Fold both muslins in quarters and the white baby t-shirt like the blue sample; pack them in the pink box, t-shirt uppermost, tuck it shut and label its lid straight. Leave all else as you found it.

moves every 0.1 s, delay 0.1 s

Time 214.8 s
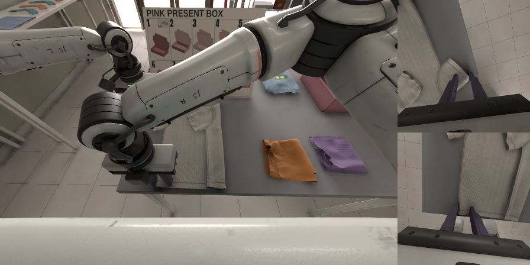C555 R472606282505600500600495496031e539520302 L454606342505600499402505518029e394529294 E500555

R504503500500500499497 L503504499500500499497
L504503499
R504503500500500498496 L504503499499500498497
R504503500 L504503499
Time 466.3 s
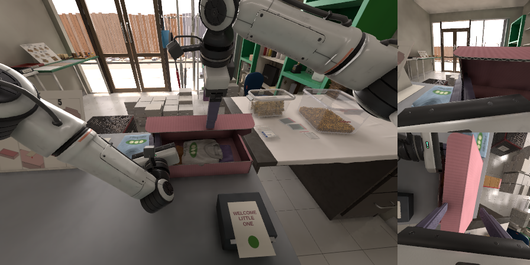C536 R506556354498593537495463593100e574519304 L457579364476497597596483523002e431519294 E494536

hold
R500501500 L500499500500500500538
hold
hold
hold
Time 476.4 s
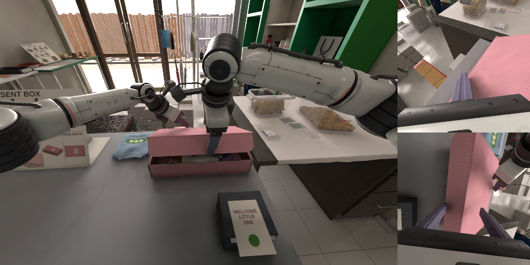C536 R507575347497593537494463593100e580529305 L486593392545575547572501431000e419535295 E494536

R500510505
R500510506500501500500
R500510507499501500500
R499509508499500500500
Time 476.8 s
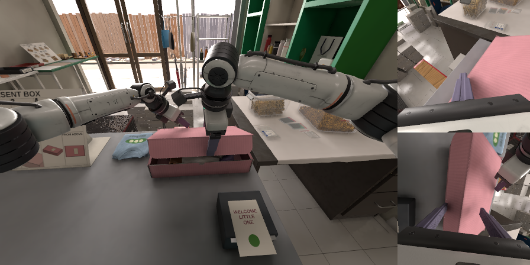C536 R507579348498593536495464593100e579531305 L486593392545575547572501431000e419535295 E494536

R499508509499500500500
R499508508499500500500
R499509508499500500500
R499510506499500500500
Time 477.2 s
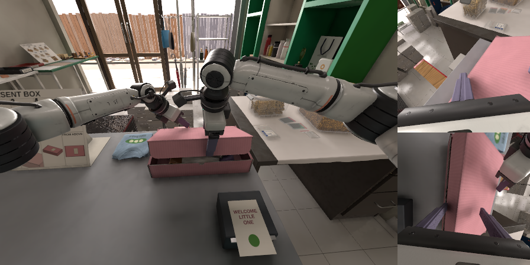C536 R506582351498594533495467594100e578532306 L486593392545575548572501431000e419535295 E494536

R500510505499500500500
R500509504499500500500
R500508503499500500500
R500506503
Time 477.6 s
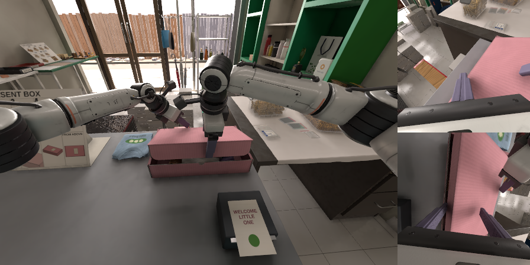C536 R506586352498595530494470595101e577534306 L486593392545575547572501431000e419535295 E494536

R500504503
hold
hold
R500501502
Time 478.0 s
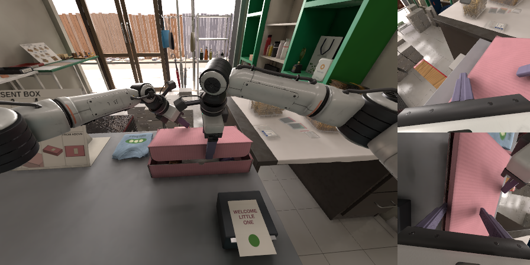C536 R506587352498596529494471595100e577534306 L486593392545575547572501431000e419535295 E494536

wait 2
R500502502500500500500
R500503502
R500505502500500500500
R500507502500500500500
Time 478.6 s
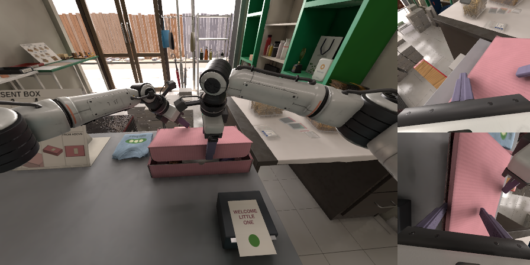C536 R506588352498596528494472596100e577535306 L486593392545575547572501430000e419535295 E494536

R500507502499501499500
R499507502498501499500
R499506502497500500500
R499506501496500500500 L501510497
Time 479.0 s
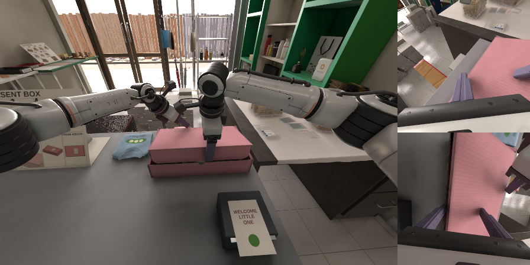C536 R506590352499597525495475597101e576536307 L486593392545575547572501430000e419536295 E494536

R500508500494500500500
R500508498493500500500 L500511498
R500508497493500500500e495498501
R500507496494500500500e496499501
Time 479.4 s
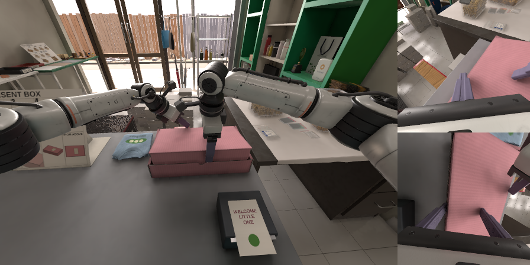C536 R506591351499598518495482598101e574536307 L486593392545575547572500430000e419535295 E494536

R500506495495500500500
R500506493495500500500
R500504493
R500503495497500500500
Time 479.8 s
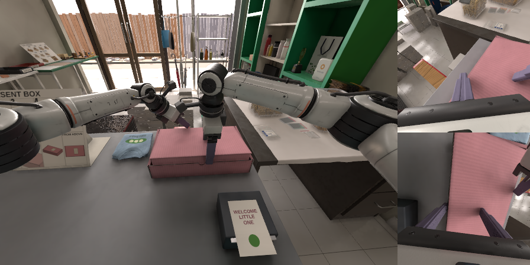C536 R507593349499599515495485599100e574536307 L486593392546576547572500430000e419536295 E494536

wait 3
R500503498498500500507
R500503497498499500500
R500503496497499500511
hold
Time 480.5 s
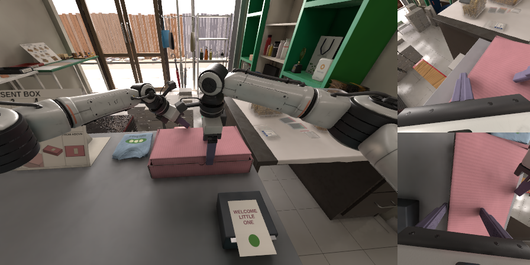C536 R507593349499599513494487599100e574537307 L486593392546576547572500430000e419536295 E494536

R500502498
R500502499
R500503499
R500504499
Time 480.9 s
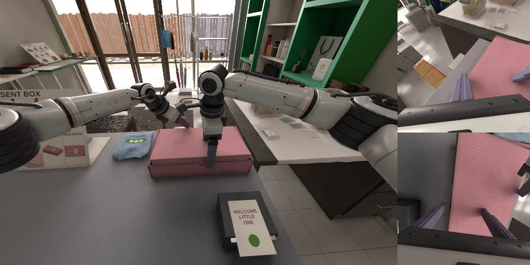C536 R507593348499599512494488599112e574537307 L486593392545576547572500430000e419536295 E494536

R500506499498500499500
R500508499 L500510498
R500508500
R500507500
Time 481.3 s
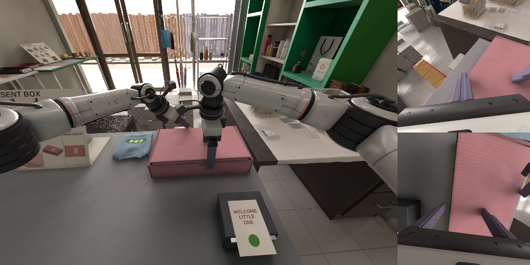C536 R507595348500599512494488599112e574538307 L486593392546576547572500430000e419536295 E494536

R500507500
R500506500
R500506500
hold
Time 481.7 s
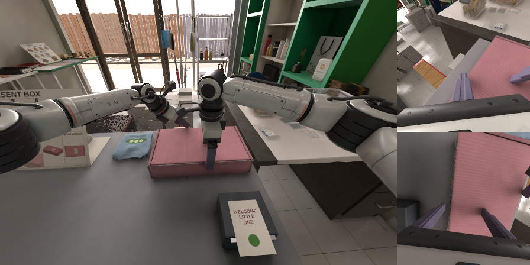C536 R507596348500599512494488599112e574538307 L486593392546576547572500430000e419536295 E494536

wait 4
R500504500
R500505500
R500506500
hold
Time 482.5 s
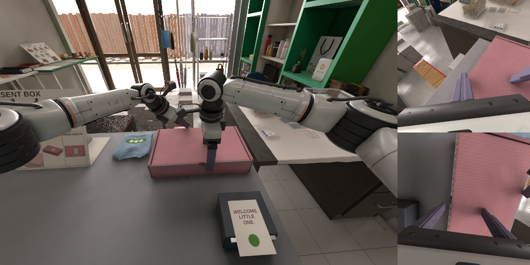C536 R507597348500599512494488599112e574539307 L486593392546576547572500430000e419536295 E494536

R500505500
hold
R500506500
hold
hold
R500507500
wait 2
E498508
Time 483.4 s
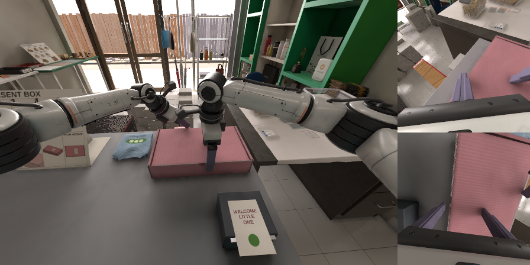C536 R507597348500599513494487599111e574539307 L486593392545576547572500430000e419536295 E494536

E494531
E488558
E485574
E486568
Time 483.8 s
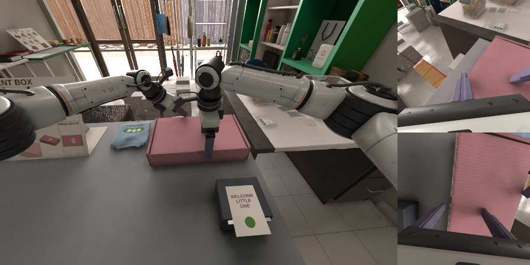C545 R503595349499599513491487599111e572536311 L481591393544576548574500432000e417533294 E492545

E491544
hold
L500510498
hold
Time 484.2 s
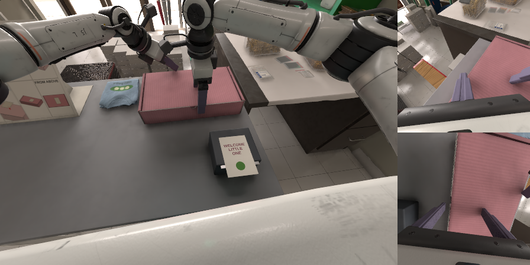C556 R498591352499599513487487598111e569533316 L475587395542576550576500435000e415530293 E490556

hold
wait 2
R500501500498500500497 L499508497
R500494499 L499504497
R500485499499500500500 L499499497
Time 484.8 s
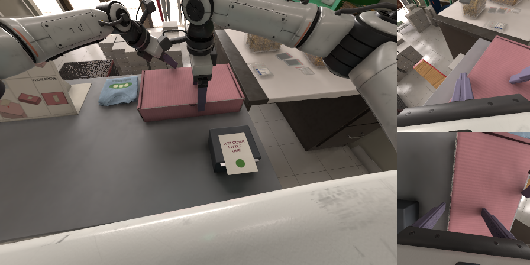C556 R499590351499599512487488598112e569532316 L475587394542576550576500435000e415529293 E490556

R499477499501499501500 L499493498
R500474500505500501496 L500487499
R501474500508500501500 L501484500
R502476501511500501496 L500485500
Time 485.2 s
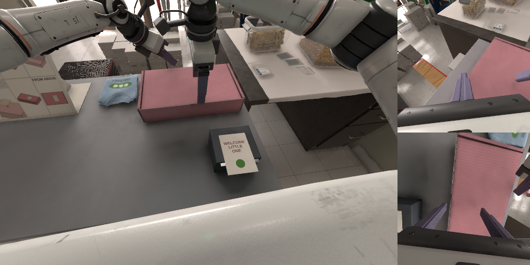C556 R498579351497598519487481597104e570527315 L475582393542577549576500435000e415526292 E490556

R504479502513500502500 L499487500
R506480502514500502496 L499488499
R509481503515500502500 L498488498
R511483503515500502496 L498489498
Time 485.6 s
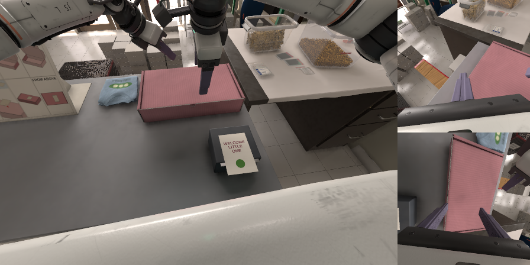C556 R501570352495592539488460591096e577524313 L474577393541577549576500435000e414524292 E490556

R513485504514500502500e522492492 L498491498
R515488505514500502496e522496492 L498492498
R516490505514500502500e522500492 L497492498
R515494504512500502496 L497494498
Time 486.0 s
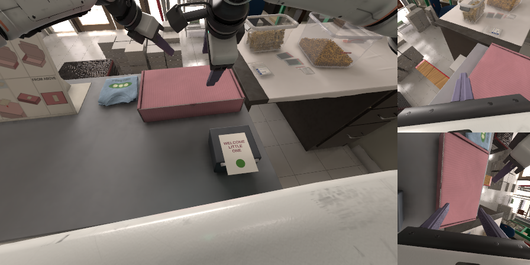C556 R508564354492580559489440580088e587522309 L473572392541577549576500435000e413521291 E490556

R512496503510500502500 L497497498
R509499503507500501496 L498499498
R506500502504500500500 L499499499
R503500501502500500496 L499500500
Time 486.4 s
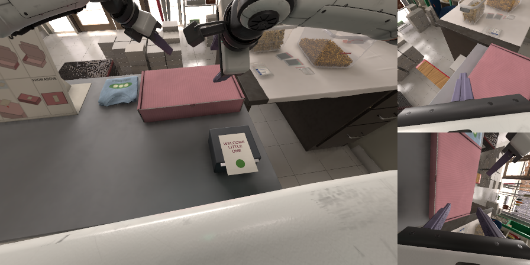C556 R512563355490573568490431572080e593523307 L472572391541577549576500435000e412521290 E490556

hold
R500500500500500500496
hold
R500500500500500500496
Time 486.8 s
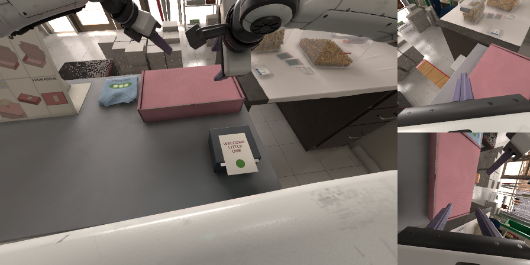C556 R512563355490572568490431572072e593524307 L472572391541577549576500435000e412521290 E490556

hold
R500500500500500500496
hold
R500500500500500500496
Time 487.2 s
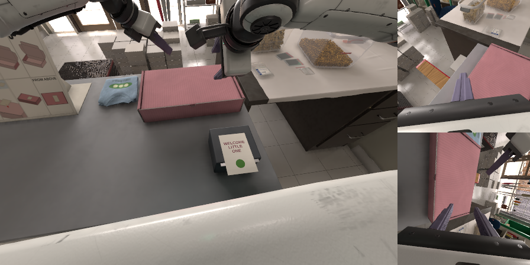C556 R512563355490572568490431572064e593524307 L472572391541577549576500435000e412521290 E490556

hold
R500501500500500500496
hold
R500500500500500500496
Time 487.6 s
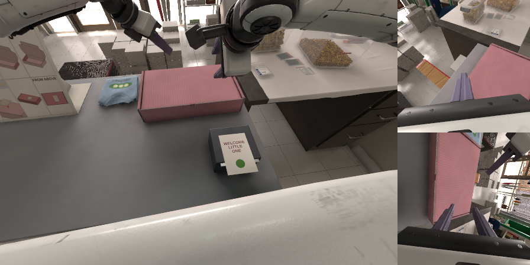C556 R512563355490572568490431572056e593524307 L472572391541577549576500435000e412521290 E490556

hold
R500500500500500500496
hold
R500500500500500500496
